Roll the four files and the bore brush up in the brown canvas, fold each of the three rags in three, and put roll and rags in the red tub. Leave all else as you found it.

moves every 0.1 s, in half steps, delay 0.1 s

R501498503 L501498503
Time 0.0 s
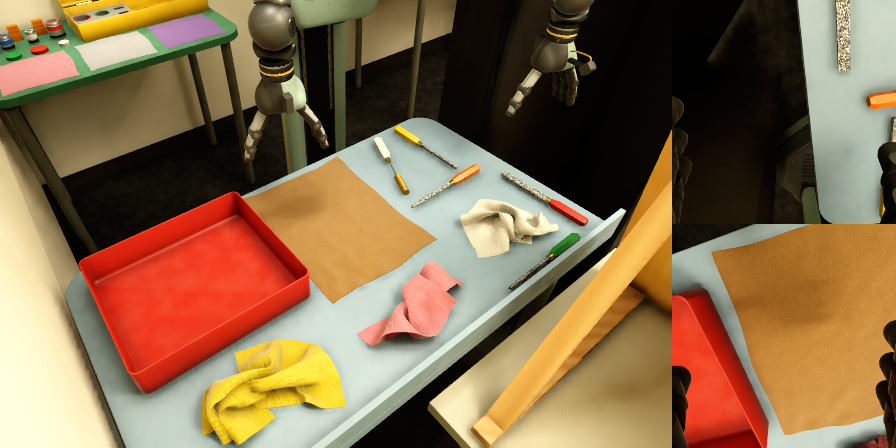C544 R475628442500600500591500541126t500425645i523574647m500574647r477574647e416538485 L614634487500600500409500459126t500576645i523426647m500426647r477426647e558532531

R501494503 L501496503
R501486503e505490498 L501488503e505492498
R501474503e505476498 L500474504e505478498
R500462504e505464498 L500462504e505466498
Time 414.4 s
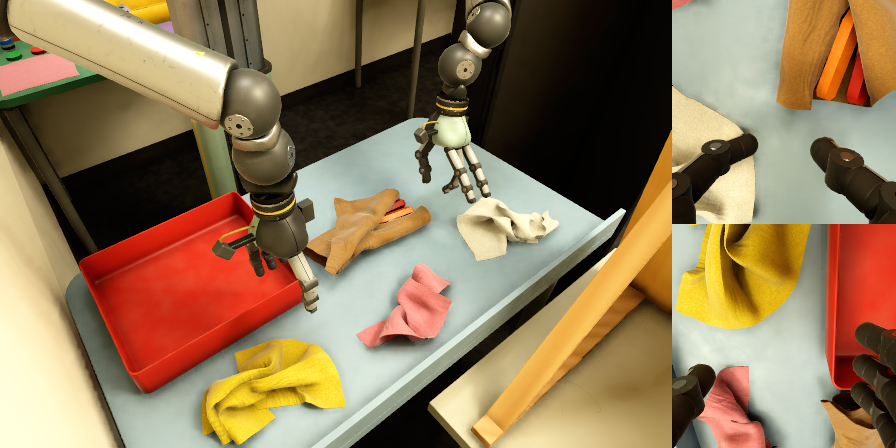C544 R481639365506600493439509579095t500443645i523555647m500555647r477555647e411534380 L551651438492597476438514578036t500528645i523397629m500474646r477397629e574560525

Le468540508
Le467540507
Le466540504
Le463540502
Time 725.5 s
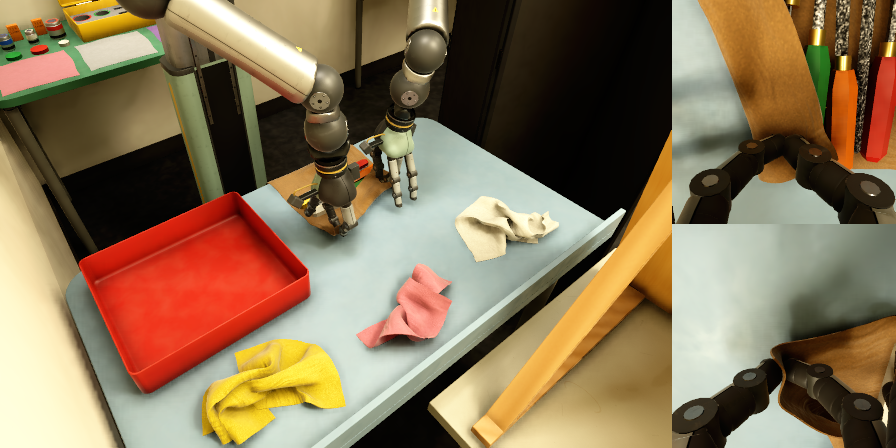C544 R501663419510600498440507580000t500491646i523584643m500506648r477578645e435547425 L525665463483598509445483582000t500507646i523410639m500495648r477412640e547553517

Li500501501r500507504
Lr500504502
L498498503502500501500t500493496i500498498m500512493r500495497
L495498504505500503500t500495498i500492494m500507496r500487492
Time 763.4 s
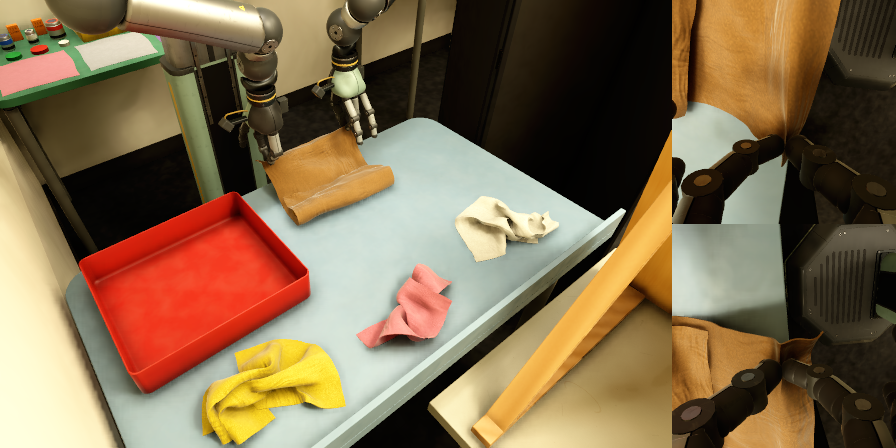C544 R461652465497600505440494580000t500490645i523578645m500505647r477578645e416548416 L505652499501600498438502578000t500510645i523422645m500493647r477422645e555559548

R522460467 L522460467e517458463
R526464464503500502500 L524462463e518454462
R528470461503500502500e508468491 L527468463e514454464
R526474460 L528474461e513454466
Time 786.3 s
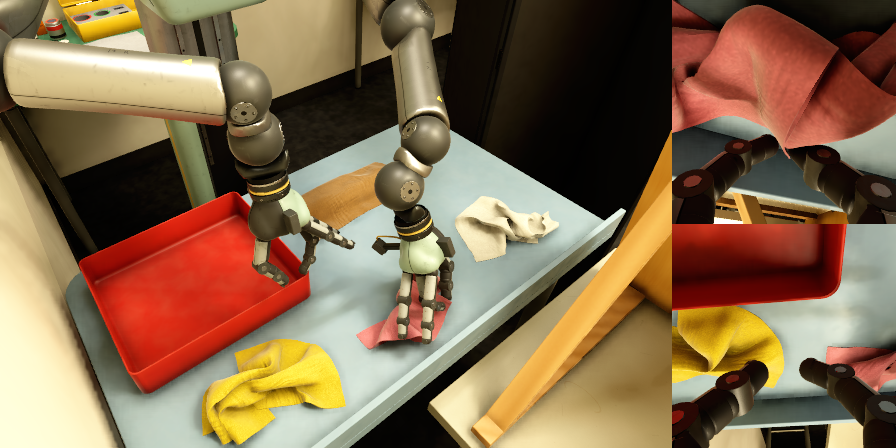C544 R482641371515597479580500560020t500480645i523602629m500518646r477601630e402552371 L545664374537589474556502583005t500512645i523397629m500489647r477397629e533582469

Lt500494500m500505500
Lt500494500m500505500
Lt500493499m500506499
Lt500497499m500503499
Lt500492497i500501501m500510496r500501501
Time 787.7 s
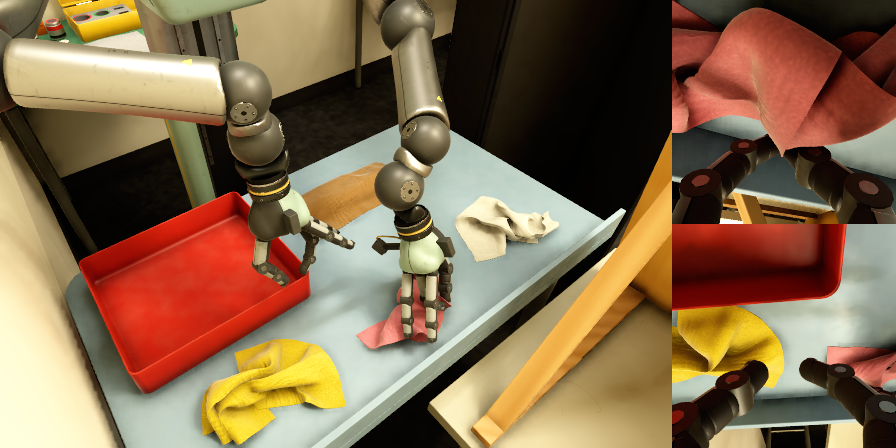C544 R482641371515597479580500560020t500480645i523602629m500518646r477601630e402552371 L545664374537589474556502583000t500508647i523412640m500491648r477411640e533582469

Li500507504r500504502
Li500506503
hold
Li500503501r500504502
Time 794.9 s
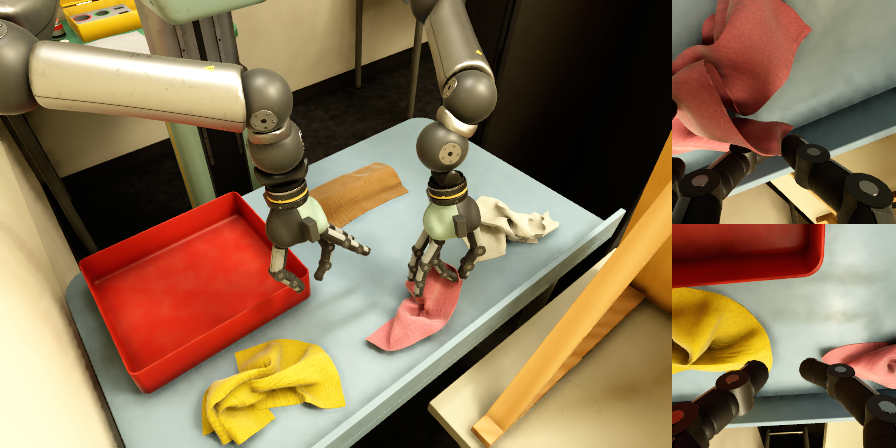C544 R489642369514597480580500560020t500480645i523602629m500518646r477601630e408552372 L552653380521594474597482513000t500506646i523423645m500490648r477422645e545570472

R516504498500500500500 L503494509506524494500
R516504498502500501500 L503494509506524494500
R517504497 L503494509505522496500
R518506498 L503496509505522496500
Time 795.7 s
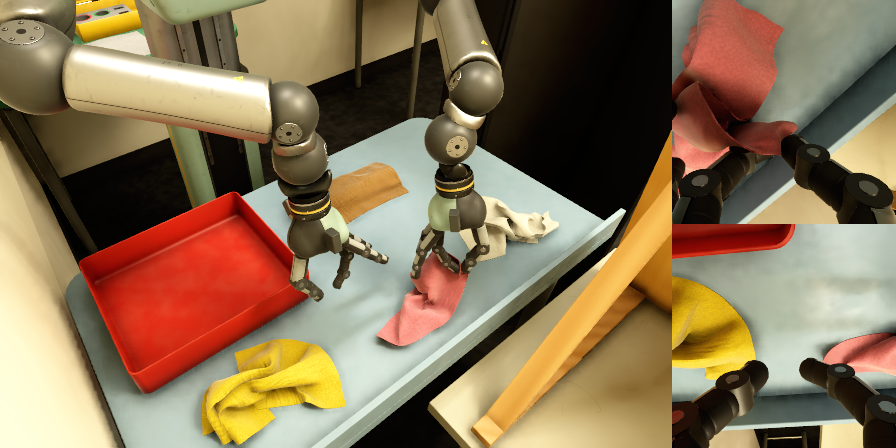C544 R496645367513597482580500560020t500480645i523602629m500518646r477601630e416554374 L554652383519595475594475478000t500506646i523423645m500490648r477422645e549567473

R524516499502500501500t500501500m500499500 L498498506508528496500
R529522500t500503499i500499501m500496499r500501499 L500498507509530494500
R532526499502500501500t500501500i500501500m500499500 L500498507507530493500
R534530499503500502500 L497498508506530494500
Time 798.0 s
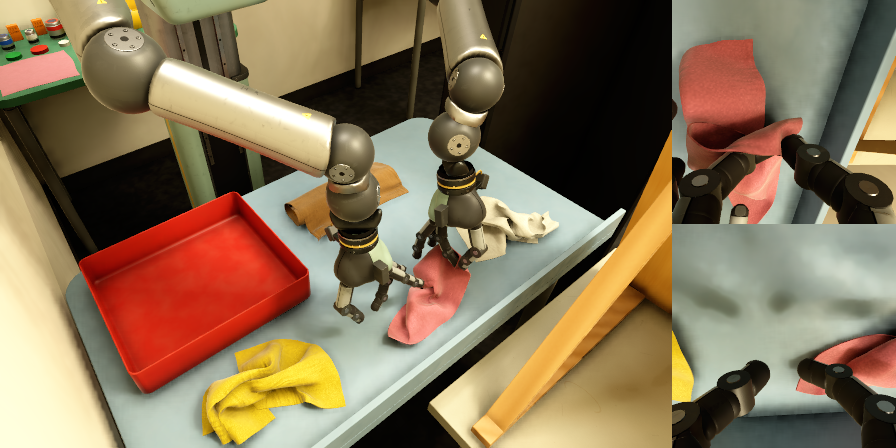C544 R513659365512598487579499562018t500481645i523602630m500517646r477601631e436560385 L553652386516596478568473432000t500506646i523423645m500490648r477422645e550562472

R516504487508478488500t500498500
R518504483507474486500
R520504484507474486500t500498500m500502500
R518504483505474484500
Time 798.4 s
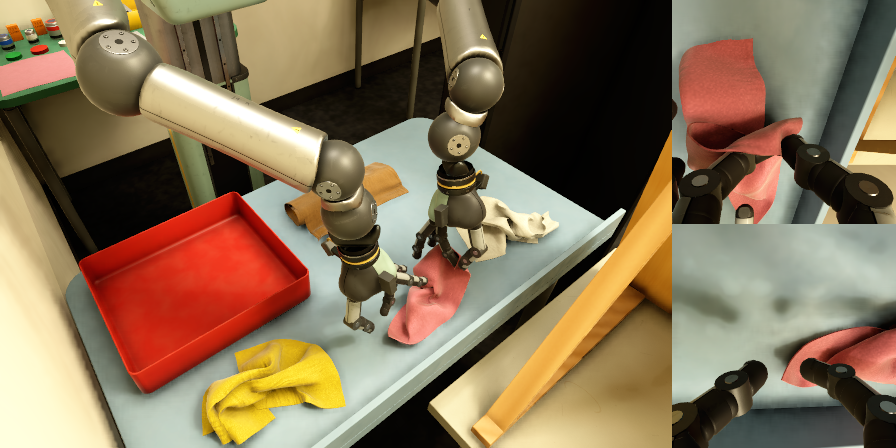C544 R517660362522597495567489574022t500479645i523602630m500519646r477601631e435561384 L553652385516596478568473432000t500506646i523423645m500490648r477422645e550562472

R517504485505476484500t500498500
R512502489503482488500t500499500
R508500496501488491500
R503500499
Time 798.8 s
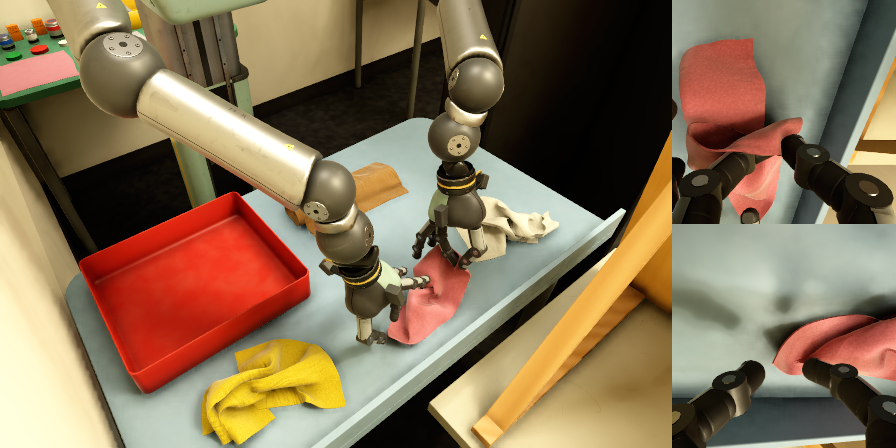C544 R521661359531595502553481583025t500478645i523602630m500520646r477601631e435562385 L553652385516596478568473432000t500506646i523423645m500490648r477422645e550562472

R499498502
hold
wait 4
R497498505
hold
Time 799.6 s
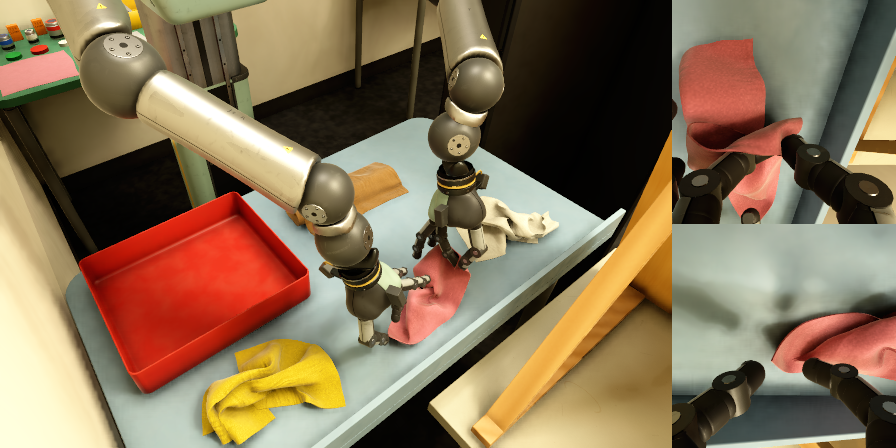C544 R521661359532595503552480583025t500478645i523602630m500520646r477601631e435562385 L553652385516596478568473432000t500506646i523423645m500490648r477422645e550562472

hold
hold
R498506499500504500500
R498514499500506500500
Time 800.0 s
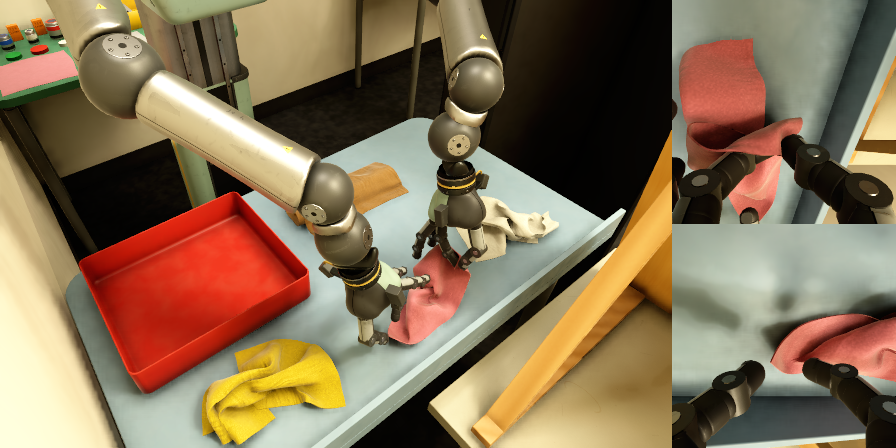C544 R521662359532595502552480583025t500478645i523602630m500520646r477601631e435562385 L553652385516596478568473432000t500506646i523423645m500490648r477422645e550562472

R499524497499508502500
R499528494499512502500
R499524497499512502500
R498516499499508502500t500502500i500501499m500499500r500502498
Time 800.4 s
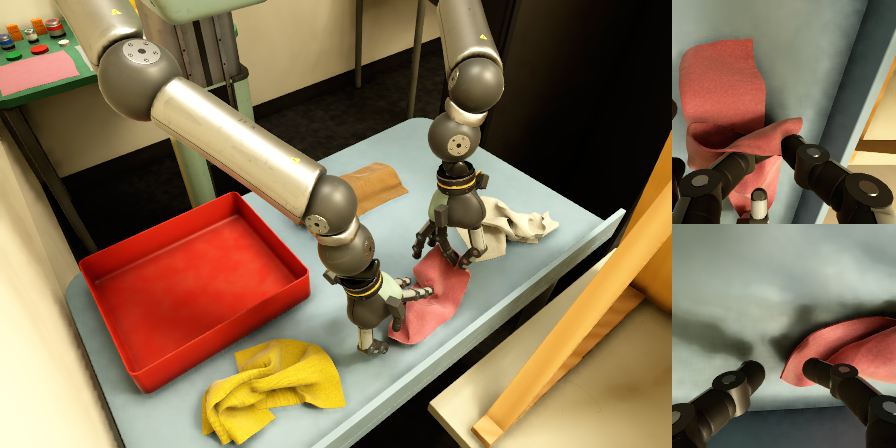C544 R522668357531595500558481579025t500478645i523602630m500520646r477601631e438565388 L553652385516596478568473432000t500506646i523423645m500490648r477422645e550562472

R499508502500504500500m500498500
R499506504t500504499i500499501m500493498r500500499
R500504507t500507498i500495504m500488496r500497503
R502504511t500505499i500492506m500491498r500494505
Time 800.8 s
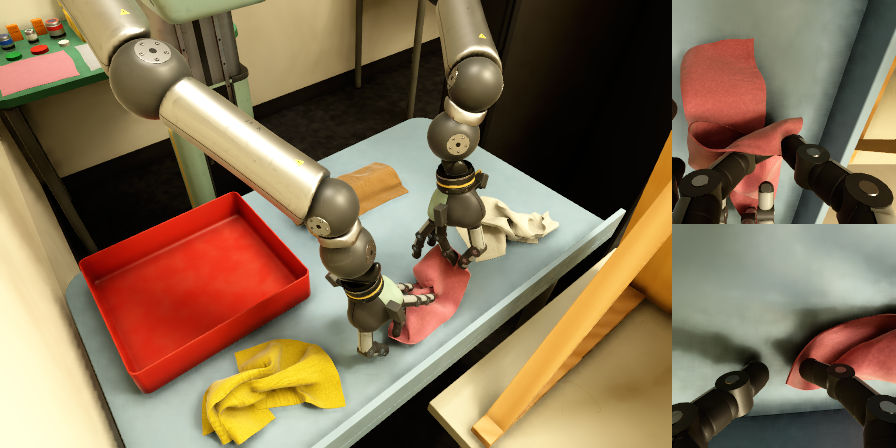C544 R522668357531595499561481577020t500480644i523601630m500518646r477599632e441566391 L553652386516596478568473432000t500506646i523423645m500490648r477422645e550562472

R502502511t500506498i500493506m500491497r500494504
R501500513t500503500i500493505m500497500r500494505
R499498512t500505499i500493504m500495498r500495503
R499496509t500502501i500493504m500499501r500494504
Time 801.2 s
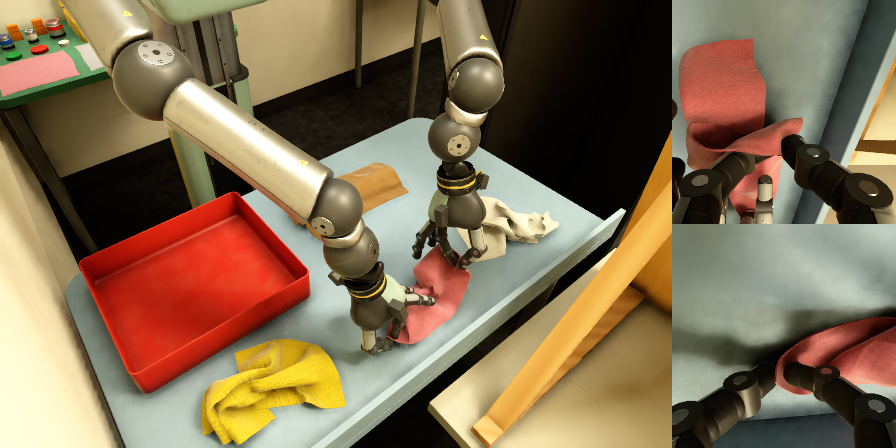C544 R523669358531595499560481577002t500487642i523593637m500507643r477592638e441567391 L553652385516596478568473432000t500506646i523423645m500490648r477422645e550562472

R498496506t500500502i500494503m500502502
Rt500500501i500495503
Ri500497502m500500501r500500499
R498498503t500502500i500499500m500498500r500502499
Rt500503500i500499500m500496499r500500499
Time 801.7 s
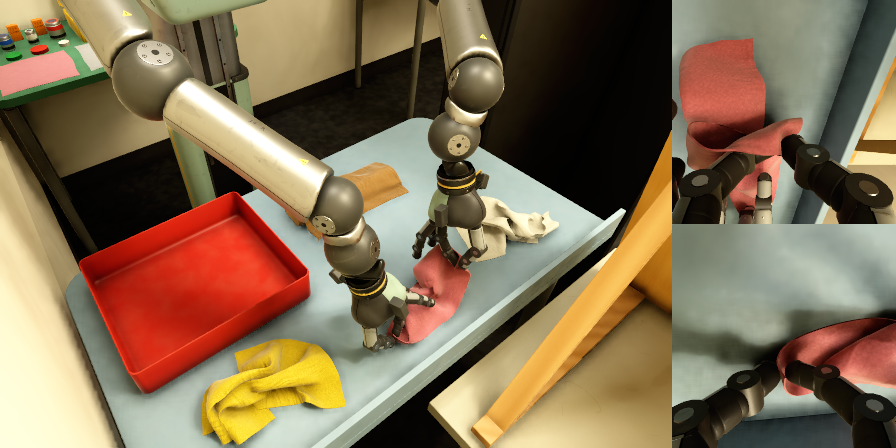C544 R523669359531595499560481577002t500489643i523584642m500508644r477586642e441567391 L553652385516596478568473432000t500506646i523423645m500490648r477422645e550562472

Rt500502500i500499501m500498499r500498501
Ri500501500r500499500
Rr500499500
Ri500502499
hold
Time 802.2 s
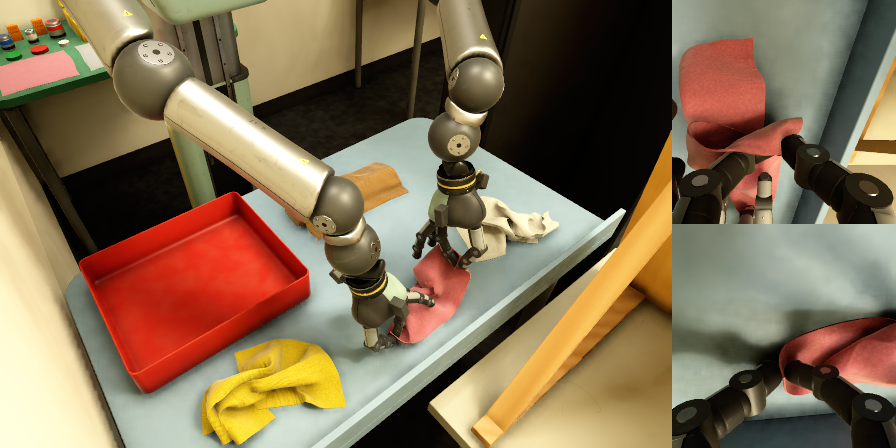C544 R524669359531595499560481577000t500490643i523584642m500508645r477586641e441567391 L553652385516596478568473432000t500506646i523423645m500490648r477422645e550562472

Rr500501500
Ri500501499
hold
hold
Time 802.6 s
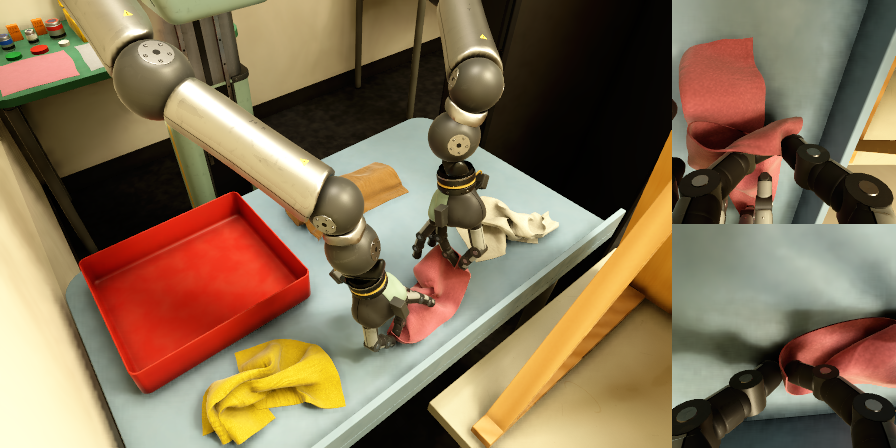C544 R524669359531595499560481577000t500490643i523585641m500508645r477586641e441567391 L553652385516596478568473432000t500506646i523423645m500490648r477422645e550562472

hold
hold
hold
hold
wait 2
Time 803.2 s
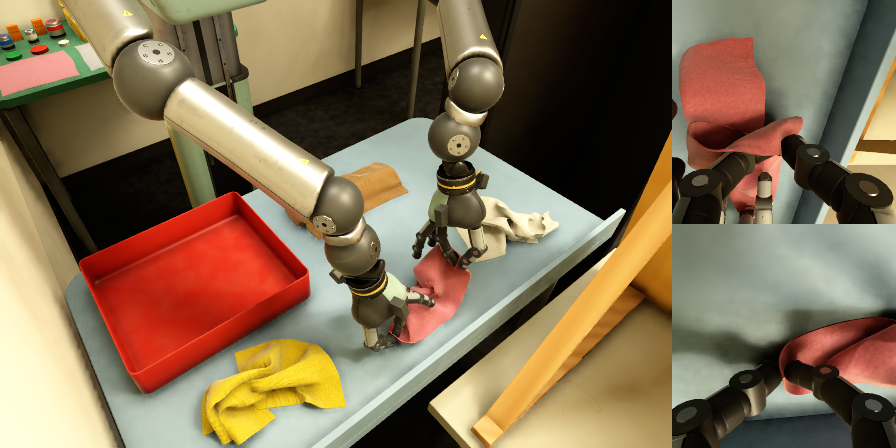C544 R524669359531595499560481577000t500490643i523586641m500508645r477586641e441567391 L553652385516596478568473432000t500506646i523423645m500490648r477422645e550562472

hold
hold
hold
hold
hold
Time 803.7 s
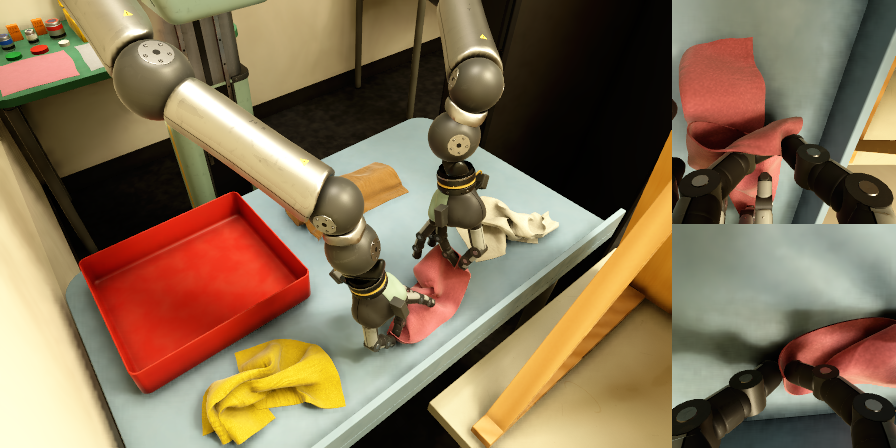C544 R524669359531595499560481577000t500490643i523586641m500508645r477586641e441567391 L553652385516596478568473432000t500506646i523423645m500490648r477422645e550562472

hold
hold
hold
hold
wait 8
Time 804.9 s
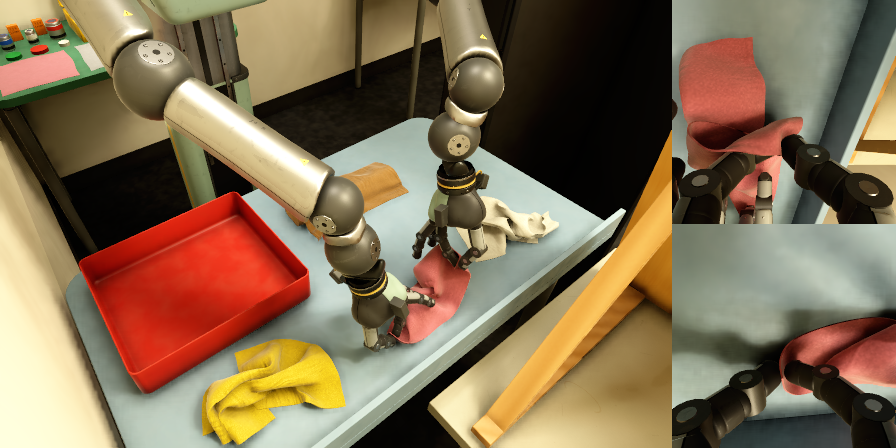C544 R524669359531595499560481577000t500490643i523586641m500508645r477586641e441567391 L553652385516596478568473432000t500506646i523423645m500490648r477422645e550562472

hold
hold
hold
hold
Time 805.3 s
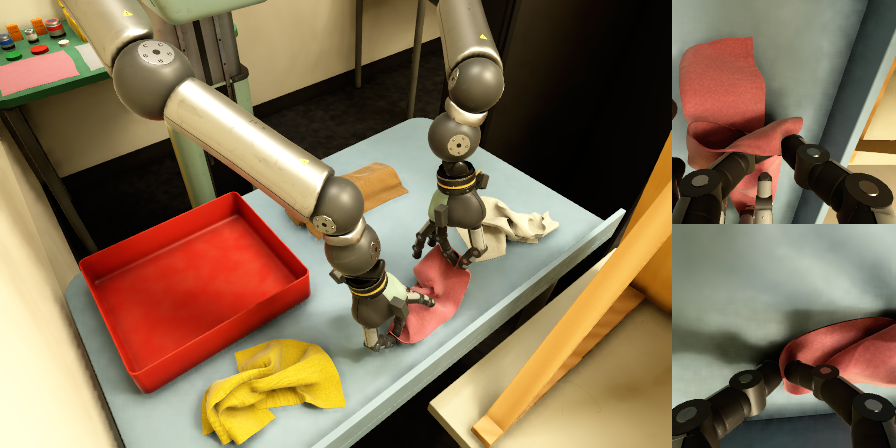C544 R524669359531595499560481577000t500490643i523586641m500508645r477586641e441567391 L553652385516596478568473432000t500506646i523423645m500490648r477422645e550562472

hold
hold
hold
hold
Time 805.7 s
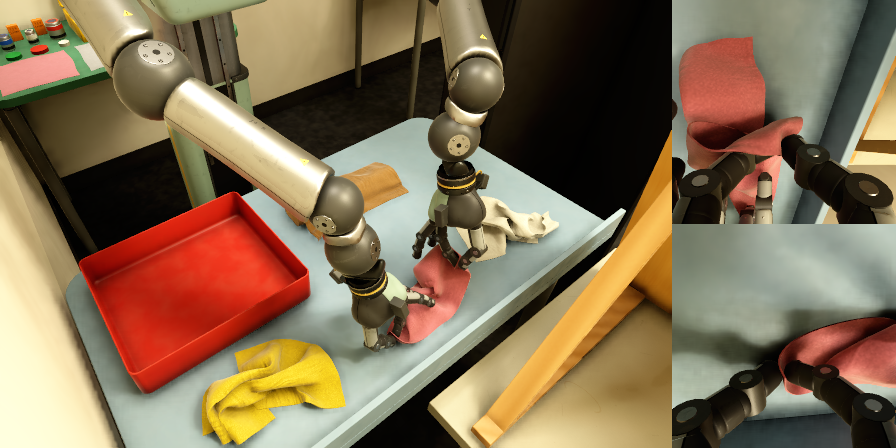C544 R524669359531595499560481577000t500490643i523586641m500508645r477586641e441567391 L553652385516596478568473432000t500506646i523423645m500490648r477422645e550562472

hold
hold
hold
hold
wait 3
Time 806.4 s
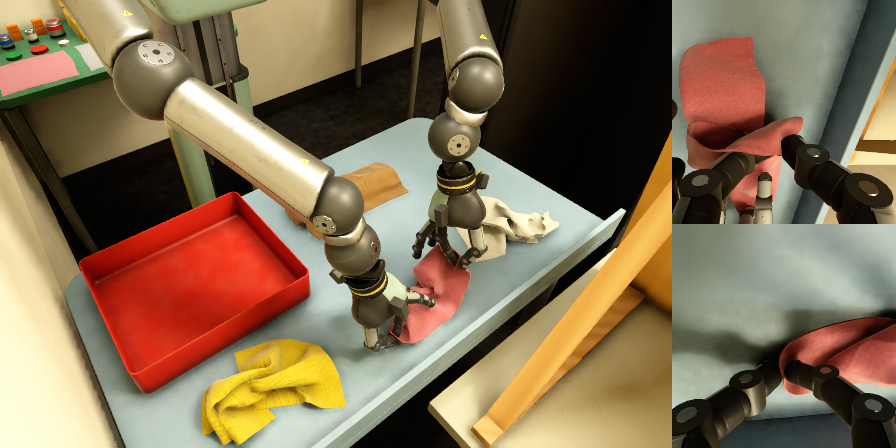C544 R524669359531595499560481577000t500490643i523586641m500508645r477586641e441567391 L553652385516596478568473432000t500506646i523423645m500490648r477422645e550562472

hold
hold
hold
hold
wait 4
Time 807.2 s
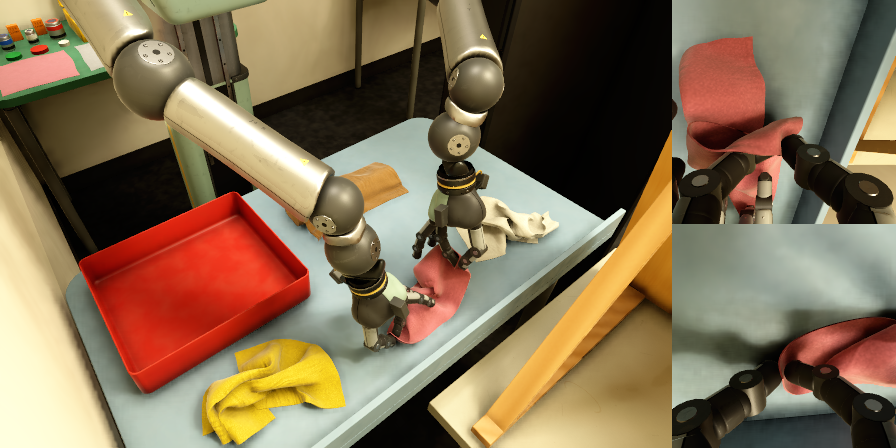C544 R524669359531595499560481577000t500490643i523586641m500508645r477586641e441567391 L553652385516596478568473432000t500506646i523423645m500490648r477422645e550562472

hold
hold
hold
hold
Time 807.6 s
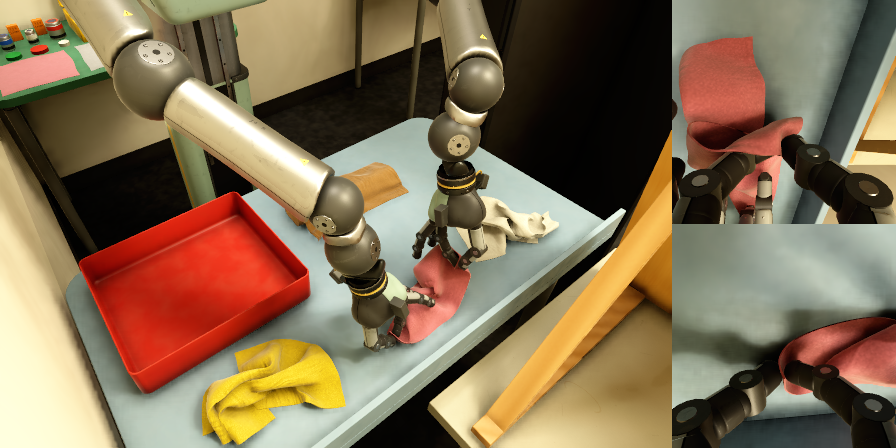C544 R524669359531595499560481577000t500490643i523586641m500508645r477586641e441567391 L553652385516596478568473432000t500506646i523423645m500490648r477422645e550562472

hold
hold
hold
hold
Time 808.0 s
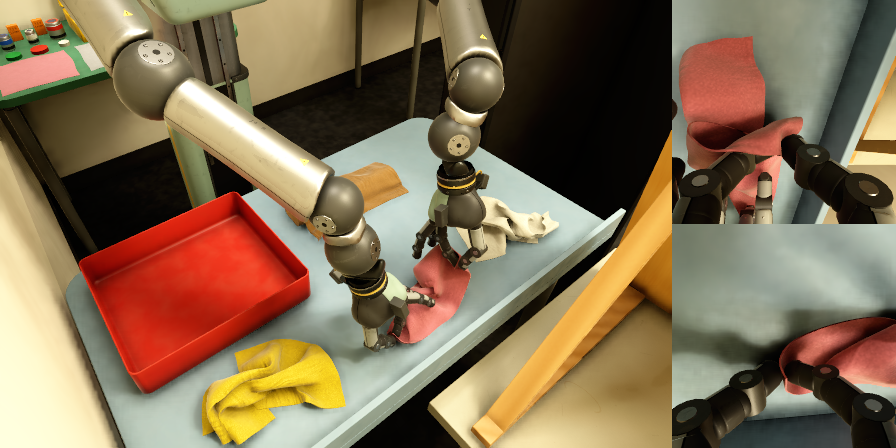C544 R524669359531595499560481577000t500490643i523586641m500508645r477586641e441567391 L553652385516596478568473432000t500506646i523423645m500490648r477422645e550562472

R495492504497496501500 L498494503500502500500
R494484506495492504500 L498490503
R494470506492484504500 L499484504502502501500
R493460507489478505500t500502500 L502480508504504501500
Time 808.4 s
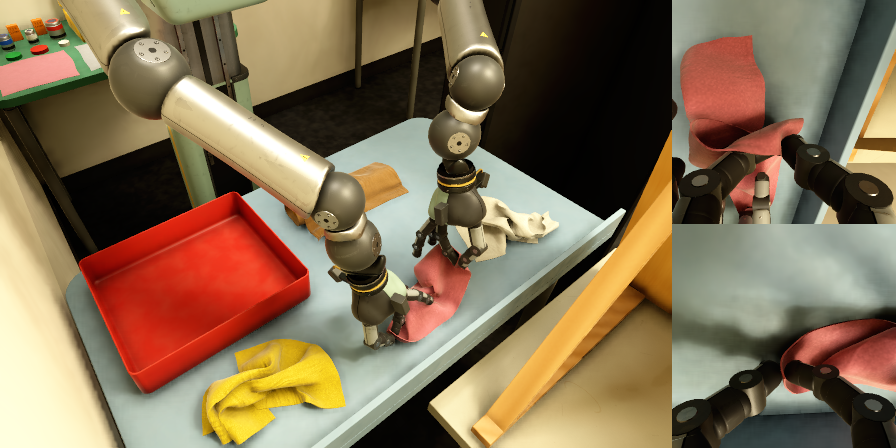C544 R523667359529596498557484580000t500490643i523586641m500508645r477586641e441566390 L553651386516596478568473431000t500506646i523423645m500490648r477422645e550562472

R490456508487476508500m500497499 L501474510504504501500
R492452509487474508500i500499501r500499500 L498472511503504502500
R490454508489472509500t500502499i500498501m500496499e510460492 L499472512503504502500
R490456508489474509500t500503499m500495499r500498501 L501472510504504501500
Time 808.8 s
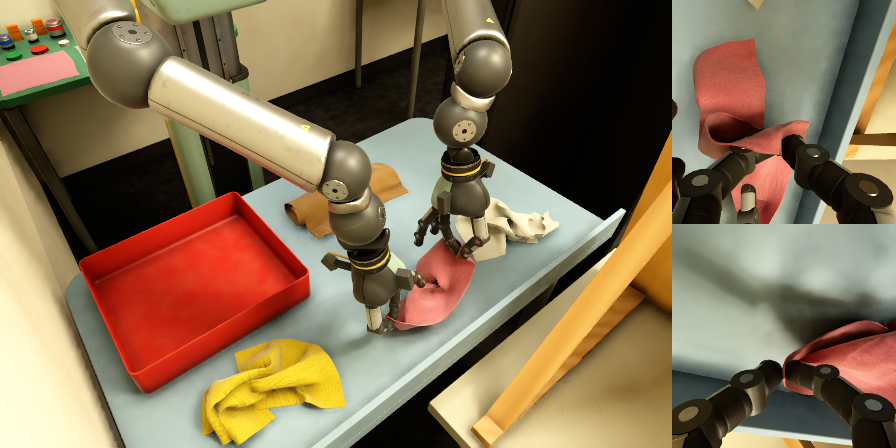C544 R522658360525597494542495591000t500490644i523586641m500508645r477585642e438559386 L554646387514597481566476429000t500506646i523423645m500490648r477422645e552559472

R493456507490476508500i500497501r500498501 L499472509504504501500
R492462509493476507500i500498501m500495498r500497501 L496474509503504502500
R492462509494476506500t500504499i500498501m500494498r500497501 L496474509503504502500
R492462509494478506500i500498501r500497501 L497474512504504501500
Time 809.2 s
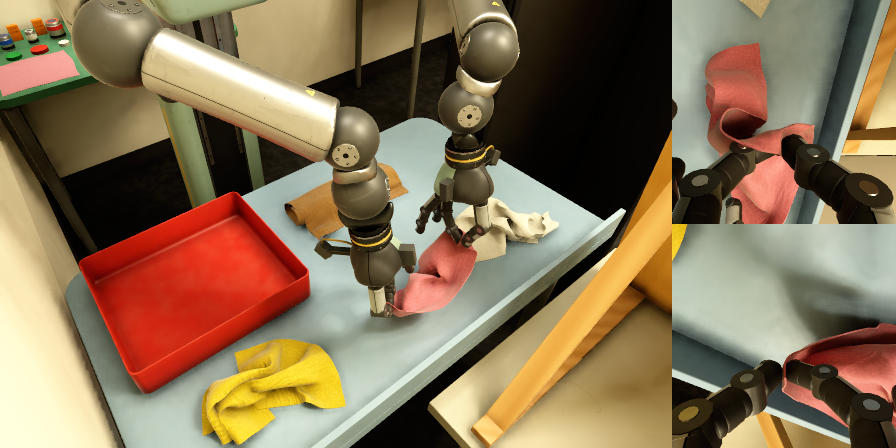C544 R520649362521598492523503597000t500490644i523583643m500508645r477582643e438551383 L554641389512598483564479426000t500506646i523423645m500490648r477422645e553556473

R489464509493478507500i500497502m500493497r500498501 L497472512504504501500e503472495
R491464511494476508500t500505498r500498502 L497472512503504502500e506462494
R491462511496476507500i500497501m500492497r500498502 L495470511502504501500e507462497
R492462512496476507500i500498501r500498501 L494470513502504501500e505464496
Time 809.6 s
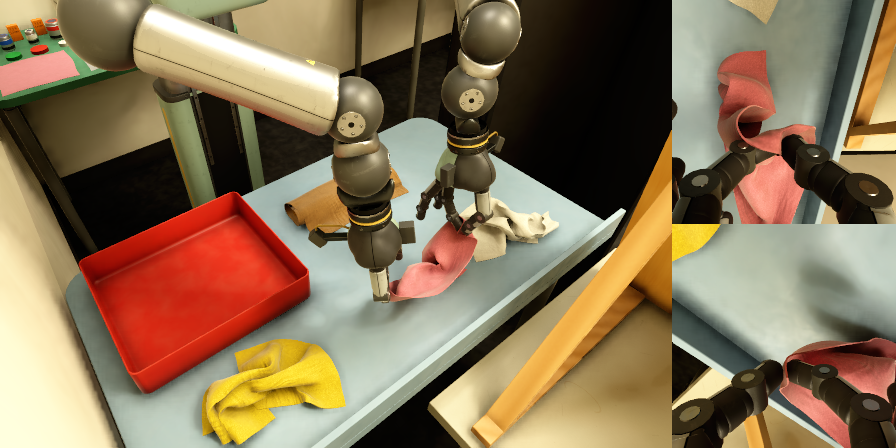C544 R518643363518598491508508599000t500491644i523580644m500508646r477580644e438545382 L553636391511598485562481424000t500506646i523423645m500490648r477422645e555551473

R489464509496478507500t500505498m500491496 L494470513504504501500e503464499
R490462512497478508500t500506498i500499500r500499500 L496468514504504501500e500464493
R488462511497478508500 L496468514503502502500e502464497
R490460512498478506500m500490496 L494466513503502502500e501462496
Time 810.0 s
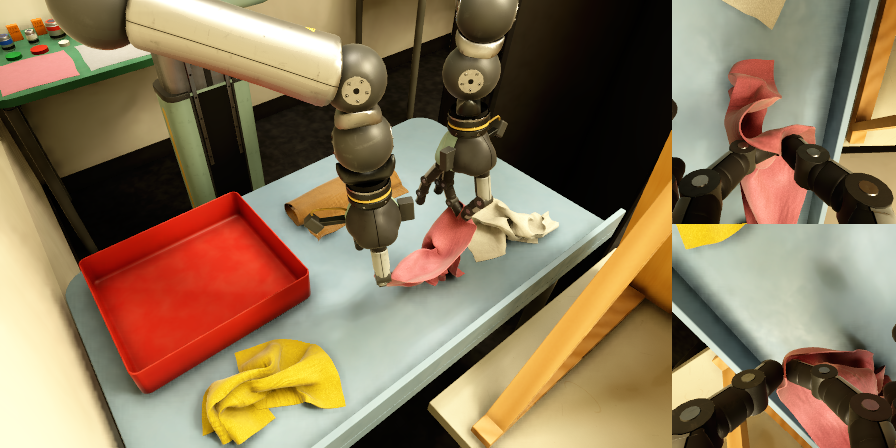C544 R517634365514599491488511599000t500491644i523578645m500508646r477578645e437538381 L552628394510599487560483422000t500506645i523423645m500490648r477422645e556543473

R487462513498478506500 L493468514503502502500e501464496
R490456512498478506500t500507497 L491464513503502502500e501460498
R486456514498480506500m500489495 L491464518503500502500e501460503
R485454516500478507500e501464503 L491462518503500502500e499458502
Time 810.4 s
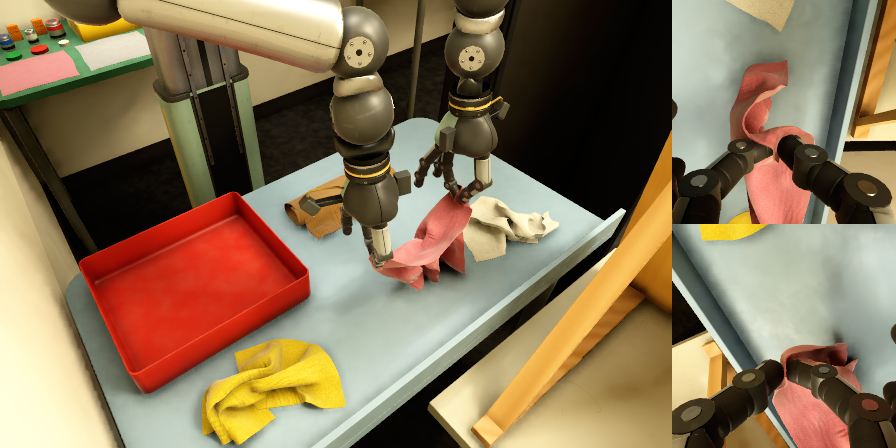C544 R514625368511599491471512595000t500491644i523577645m500508646r477578645e437531381 L551622397508599489559486421000t500505645i523423645m500489648r477422645e557534474

R485446516500476507500m500488495 L491456521505500503500m500521490e499456504
R484440521502476508500e500448507 L490450519504500505500e498450503
R480446523503478507500t500508497e501448510 L486452524504500505500e497454505
R481444521503478507500m500487494e499450509 L487452523505500503500e494454508
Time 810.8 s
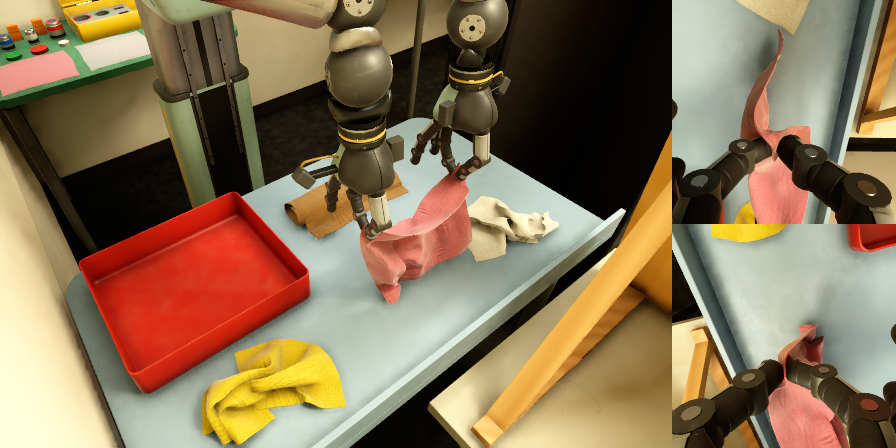C544 R511614371507600493455509589000t500491644i523577645m500507646r477578645e435522381 L549612401506600492560490420000t500504645i523423645m500489649r477422645e558523476

R482448519503480507500t500509496e501456513 L487456520505500503500e492456502
R485456516503484507500e503456514 L487462516e491458503
R488468511502488504500e504470512 L489472512503500502500e492470502
R492478509501492503500 L493482510e491480496
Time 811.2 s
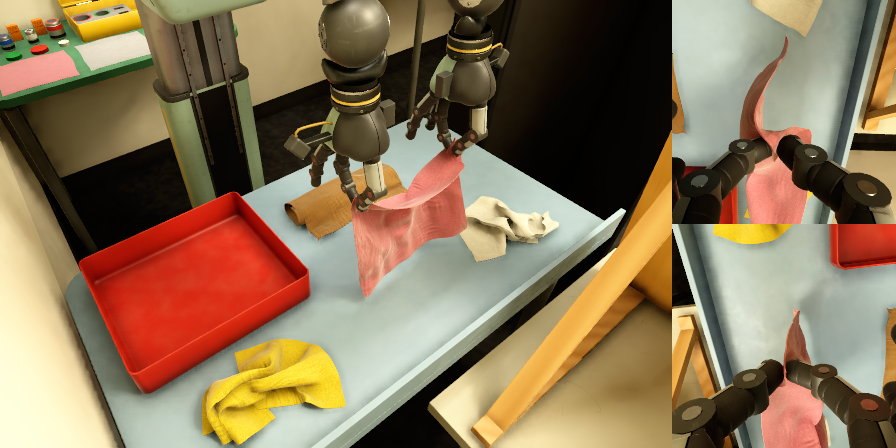C544 R508604375504600495442506582000t500491644i523577645m500508646r477578645e434511383 L547604404504600495560494420000t500504645i523423645m500489649r477422645e557513478

L497490505
R498496503
hold
hold
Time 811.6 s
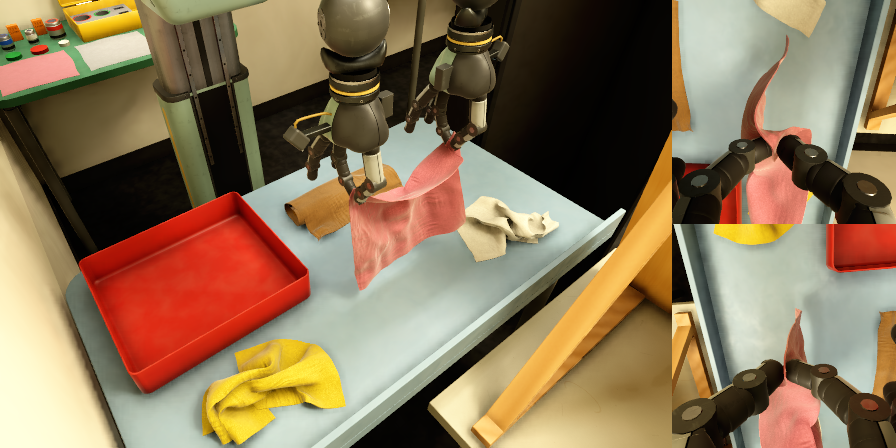C544 R507602376503600496440505580000t500491644i523577645m500508646r477578645e434508384 L547602405503600496560495420000t500504645i523423645m500489649r477422645e556510478

hold
hold
hold
hold
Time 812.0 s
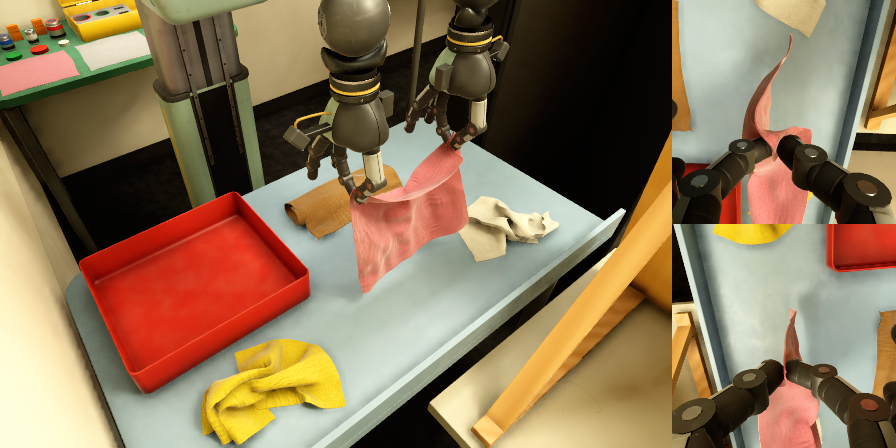C544 R507602376503600496440505580000t500491644i523577645m500508646r477578645e434508384 L546602405503600496560495420000t500504645i523423645m500489649r477422645e556510478

hold
hold
hold
hold
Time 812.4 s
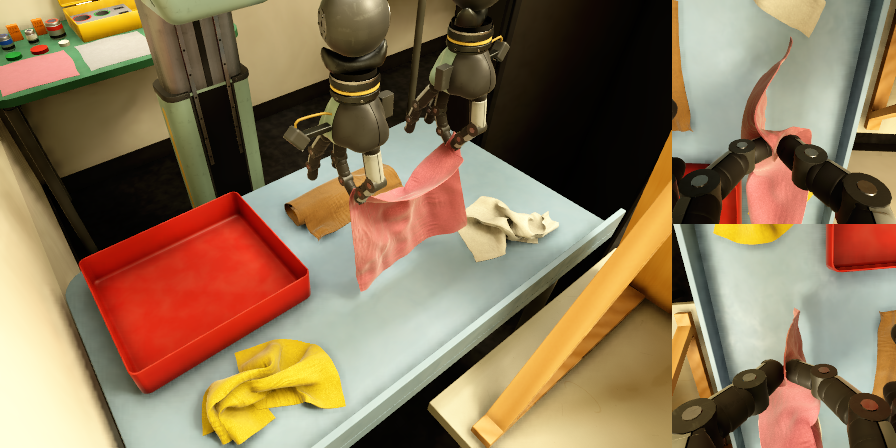C544 R507602376503600496440505580000t500491644i523577645m500508646r477578645e434508384 L547602405503600496560495420000t500504645i523423645m500489649r477422645e556510478

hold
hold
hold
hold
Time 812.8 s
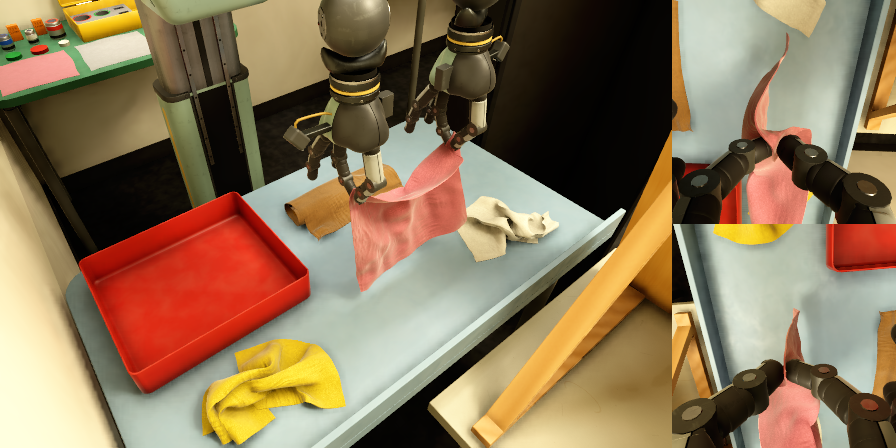C544 R507602376503600496440505580000t500491644i523577645m500508646r477578645e434508384 L547602405503600496560495420000t500504645i523423645m500489649r477422645e556510478

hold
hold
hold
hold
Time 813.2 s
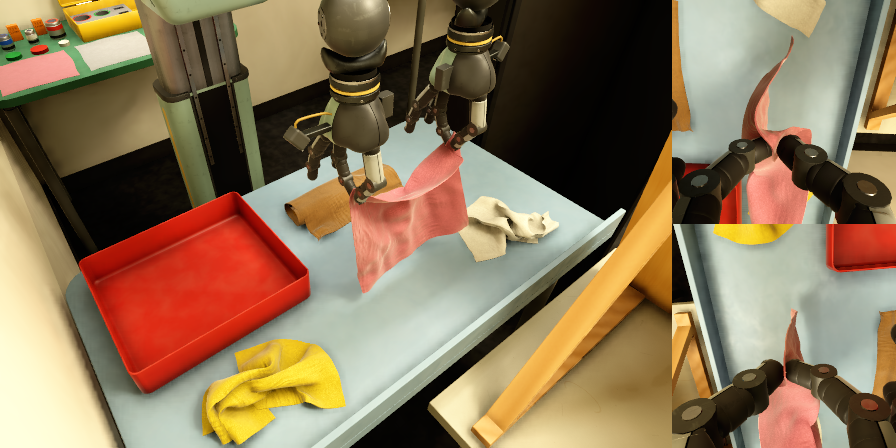C544 R507602376503600496440505580000t500491644i523577645m500508646r477578645e434508384 L547602405503600496560495420000t500504645i523423645m500489649r477422645e556510478

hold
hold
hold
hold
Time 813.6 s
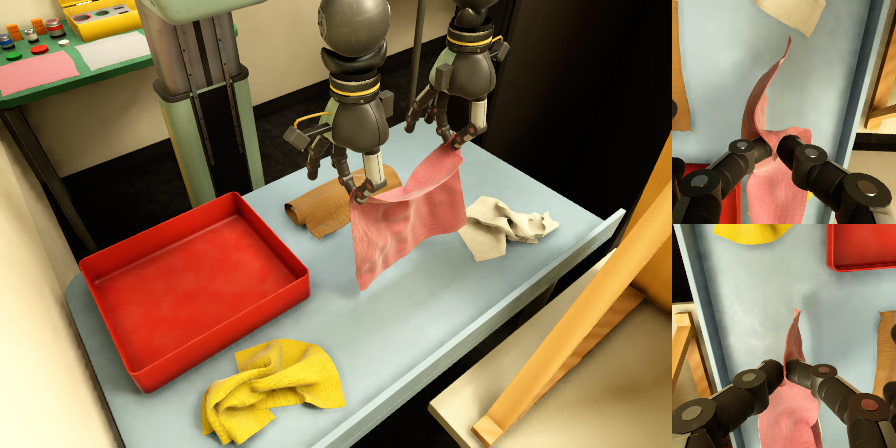C544 R507602376503600496440505580000t500491644i523577645m500508646r477578645e434508384 L547602405503600496560495420000t500504645i523423645m500489649r477422645e556510478

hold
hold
R498498492499500497500 L505498496498500499500
R500496478498500496500 L512496489497500498500e491492492
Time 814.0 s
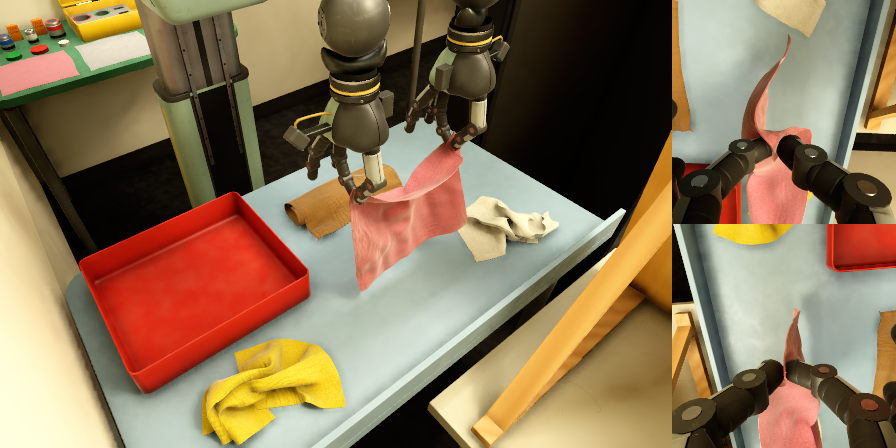C544 R507602376503600496440505580000t500491644i523577645m500508646r477578645e434508384 L547602405503600496560495420000t500504645i523423645m500489649r477422645e556510478

R502494465493500496500 L520494480493500496500
R505494456490500493500 L526492472490500493500
R509494453490500493500 L529494471490500493500
R512496457490500493500 L529496471491500492500
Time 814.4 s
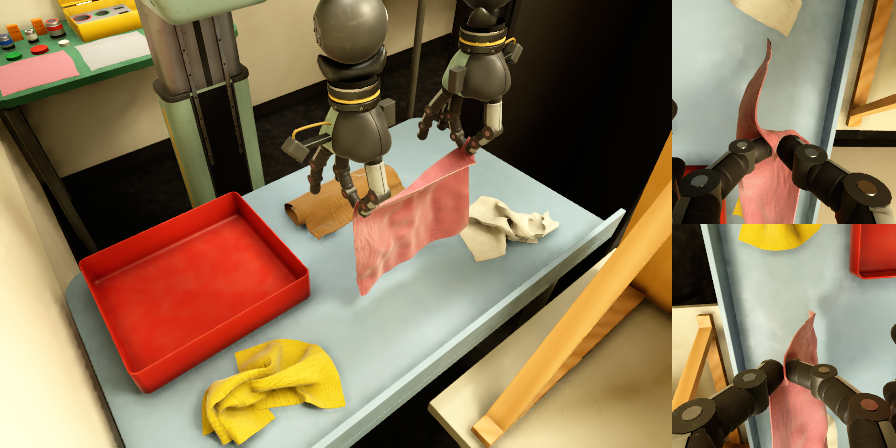C544 R508601369506599491441511580000t500491644i523577645m500508646r477578645e433508383 L551601400506599491560489420000t500504645i523423645m500489649r477422645e555509478

R517498461490500493500 L528500468493500493500
R522502464493500493500 L525502466492500494500
R523506465493500493500 L525506466490500493500
R523510465490500493500 L525508466491500492500
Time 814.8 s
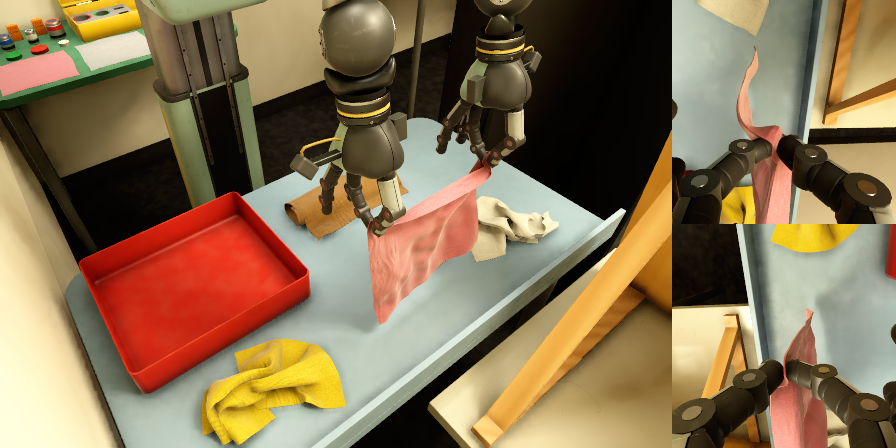C544 R513602358512598485442519579000t500491644i523577645m500508646r477578645e434510383 L558602392511598485559481421000t500504645i523423645m500489649r477422645e554510475

R522510467490500493500 L524510468493500493500
R520510470492500494500 L522510471492500494500
R513506477 L516508479493500496500
R509504487497500498500 L511504488
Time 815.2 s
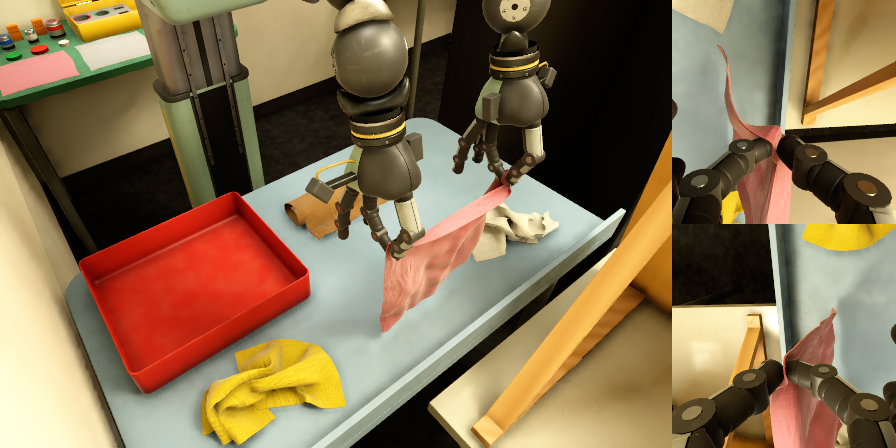C544 R518604351515597479442526577000t500491644i523577645m500508646r477578645e437513384 L564604385516597479558474423000t500504645i523423645m500489649r477422645e552513472

L503500495
R497498501498500499500 L499498502498500499500
hold
hold
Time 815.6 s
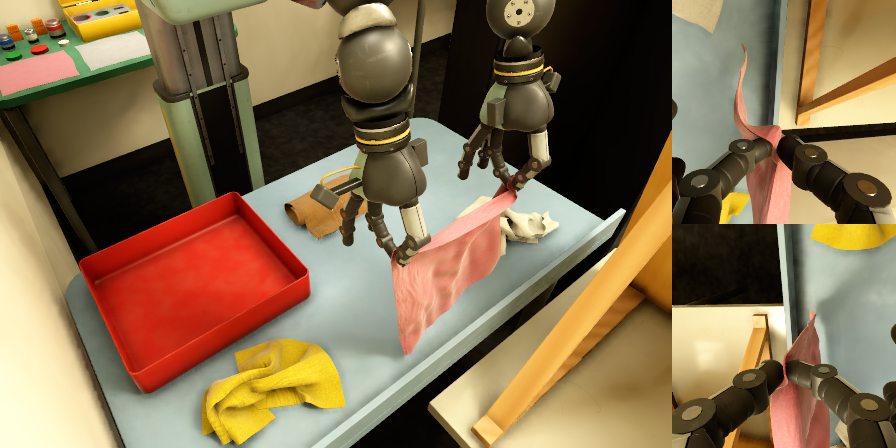C544 R519605349516596478443527577000t500491644i523577645m500508646r477578645e438514385 L565605383516596478557473423000t500504645i523423645m500489649r477422645e552514471

hold
L499498502
hold
hold
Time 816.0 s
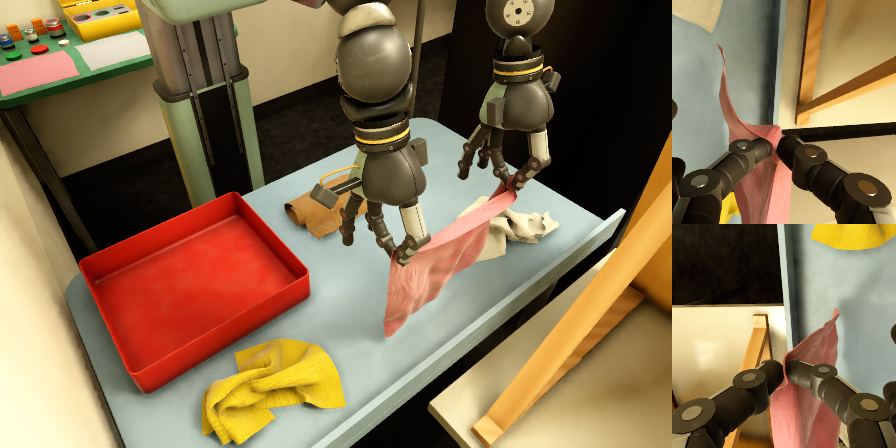C544 R519604349516596478443527577000t500491644i523577645m500508646r477578645e438514385 L565605383516596478558472423000t500504645i523423645m500489649r477422645e552514471

hold
hold
hold
hold
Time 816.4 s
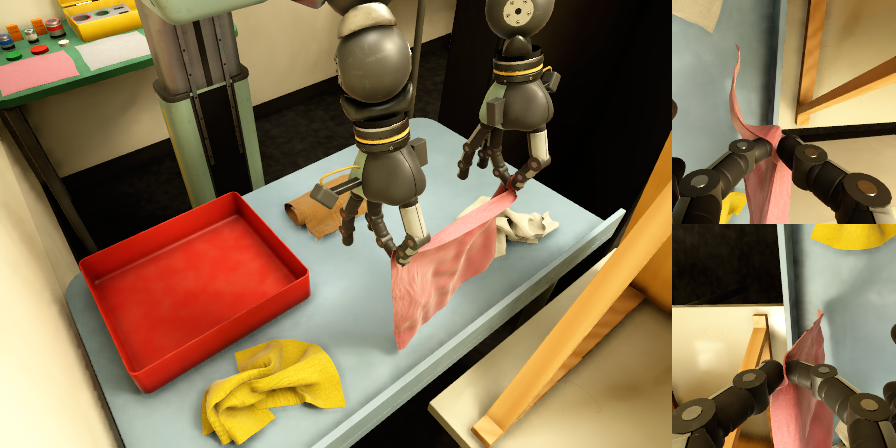C544 R519605349516596478443527577000t500491644i523577645m500508646r477578645e438514385 L565605383516596478558472423000t500504645i523423645m500489649r477422645e552514471

hold
hold
hold
hold
